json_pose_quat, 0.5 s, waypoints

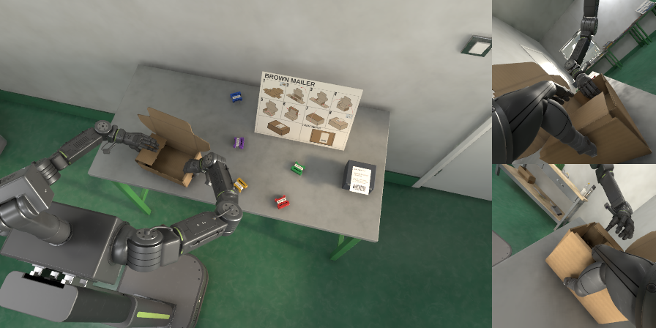R 479 -134 800, 0 15 -99, -4 99 15, 3, tips 17 33 103, 16 49 106, 4 47 105, -11 46 101, -23 44 92. L 520 64 872, 1 -56 -83, -2 83 -56, 81, tips 13 12 103, 18 -89 104, 3 -90 105, -11 -90 103, -23 -88 86. Base. Camera -38 -548 2237, 39 12 -91, 24 -97 -3
{"right": {"position": [0.479, -0.134, 0.800], "rotation": [0.001, 0.020, -0.997, -0.076], "gripper": 0.003, "thumb": [0.017, 0.033, 0.103], "index": [0.016, 0.049, 0.106], "middle": [0.004, 0.047, 0.105], "ring": [-0.011, 0.046, 0.101], "little": [-0.023, 0.044, 0.092]}, "left": {"position": [0.520, 0.064, 0.872], "rotation": [0.001, -0.009, 0.956, -0.294], "gripper": 0.081, "thumb": [0.013, 0.012, 0.103], "index": [0.018, -0.089, 0.104], "middle": [0.003, -0.090, 0.105], "ring": [-0.011, -0.090, 0.103], "little": [-0.023, -0.088, 0.086]}, "base": [0.000, 0.000, 0.000]}

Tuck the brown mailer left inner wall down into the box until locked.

{"right": {"position": [0.478, -0.135, 0.795], "rotation": [0.001, 0.019, -0.997, -0.075], "gripper": 0.000, "thumb": [0.014, 0.052, 0.095], "index": [0.017, 0.035, 0.100], "middle": [0.004, 0.041, 0.102], "ring": [-0.010, 0.045, 0.100]}, "left": {"position": [0.519, 0.055, 0.873], "rotation": [-0.005, 0.010, 0.959, -0.282], "thumb": [0.012, 0.009, 0.103], "middle": [0.004, -0.090, 0.105]}}
